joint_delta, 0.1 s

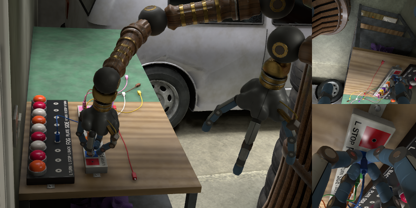R joints 20 76 -100 83 67 -88 92, 729 -62 59, 8 -22 -97, 90 -41 16, 17, tips 0 -18 179, 18 0 179, 0 19 179, -19 0 179. L joints 99 97 -84 143 -75 77 102, 395 367 322, 5 -20 -98, 53 83 -15, 195, tips 0 110 179, 110 0 179, 0 -110 179, -110 0 179. Torso joints 452. Base. Camera 892 1336 885, -23 -88 -42, -97 21 10

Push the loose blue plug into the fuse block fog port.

R535484528505527528459484t500500500i499500500m489484491r516511491 B500500500
